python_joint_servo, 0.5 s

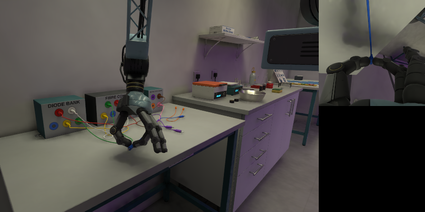R joints -46 59 -26 115 -103 -49 -62, 490 328 62, -29 34 -89, -91 -39 15, 4, tips 0 -17 158, 30 94 176, 0 11 161, -30 95 176. Torso joints 708. Camera 68 702 330, 62 -74 -24, -76 -65 2
arm.servo_j([-0.807, 1.021, -0.445, 2.003, -1.795, -0.862, -1.090])
arm.gripper.move(0.004)
arm.move_thumb(0.000, -0.017, 0.158)
arm.move_index(0.030, 0.094, 0.176)
arm.move_middle(0.000, 0.011, 0.161)
arm.move_ring(-0.030, 0.095, 0.176)
torso.move(0.708)

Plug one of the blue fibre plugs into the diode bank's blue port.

arm.servo_j([-0.885, 1.045, -0.404, 1.871, -1.743, -0.820, -0.836])
arm.gripper.move(0.000)
arm.move_thumb(0.000, 0.004, 0.143)
arm.move_middle(0.000, -0.021, 0.135)
arm.move_ring(-0.030, 0.094, 0.176)
